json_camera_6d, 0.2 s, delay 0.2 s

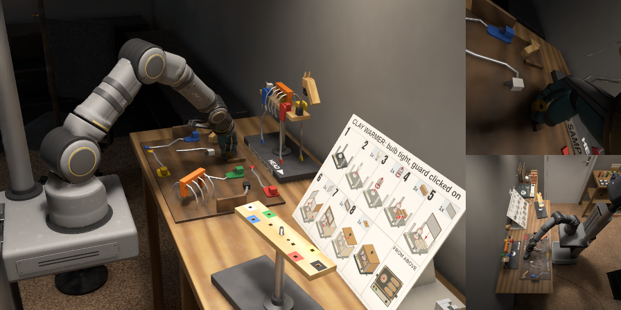R -16 -2 1680, 0 90 43, 44 -39 81, 19, tips 12 23 104, 21 54 106, 5 56 105. Base. Camera 761, 0 -90 -44
{"arm": {"position": [-0.016, -0.002, 1.680], "rotation": [-0.900, -0.189, 0.393, 0.436, -0.392, 0.810], "gripper": 0.019, "thumb": [0.012, 0.023, 0.104], "index": [0.021, 0.054, 0.106], "middle": [0.005, 0.056, 0.105]}, "base": [0.000, 0.000, 0.000]}

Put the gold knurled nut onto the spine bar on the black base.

{"arm": {"position": [-0.016, -0.010, 1.676], "rotation": [-0.900, -0.189, 0.393, 0.436, -0.392, 0.810], "gripper": 0.004, "thumb": [0.015, 0.050, 0.094], "index": [0.018, 0.039, 0.101], "middle": [0.005, 0.043, 0.100]}, "base": [0.000, 0.000, 0.000]}
